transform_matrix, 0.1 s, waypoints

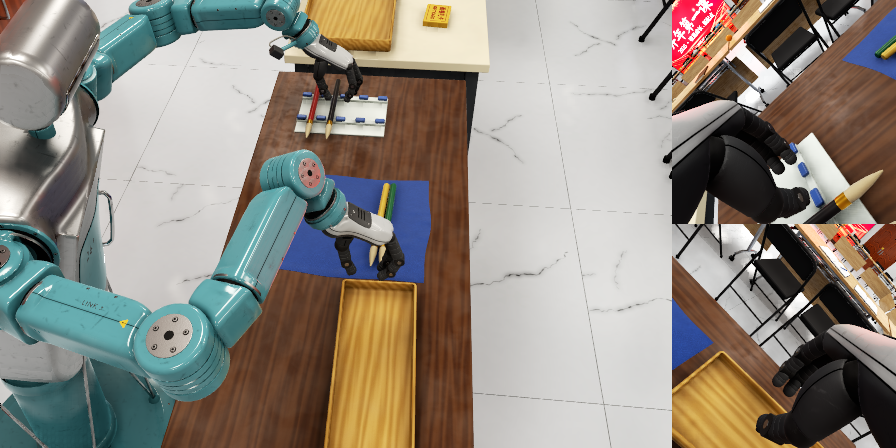R 633 -162 147, 0 0 -100, 100 -9 0, 31, tips 15 23 124, 21 70 125, 4 70 125. L 633 408 87, 6 -1 -100, -98 19 -6, 26, tips 15 -26 124, 21 -67 126, 4 -68 125. Base. Camera 536 -952 991, 5 73 -69, 100 -8 -2
right matrix: 0.094 0.996 -0.001 0.633 0.996 -0.094 0.001 -0.162 0.001 -0.002 -1.000 0.147; gripper: 0.031; thumb: 0.015 0.023 0.124; index: 0.021 0.070 0.125; middle: 0.004 0.070 0.125
left matrix: -0.190 -0.980 0.055 0.633 -0.982 0.190 -0.014 0.408 0.003 -0.057 -0.998 0.087; gripper: 0.026; thumb: 0.015 -0.026 0.124; index: 0.021 -0.067 0.126; middle: 0.004 -0.068 0.125
base: 0.000 0.000 0.000

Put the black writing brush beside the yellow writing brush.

right matrix: 0.078 0.997 -0.005 0.632 0.997 -0.078 0.001 -0.162 0.001 -0.005 -1.000 0.147; gripper: 0.032; thumb: 0.015 0.023 0.125; index: 0.021 0.070 0.126; middle: 0.004 0.069 0.125
left matrix: -0.190 -0.982 0.008 0.626 -0.982 0.190 0.005 0.455 -0.007 -0.007 -1.000 0.076; gripper: 0.027; index: 0.021 -0.068 0.125
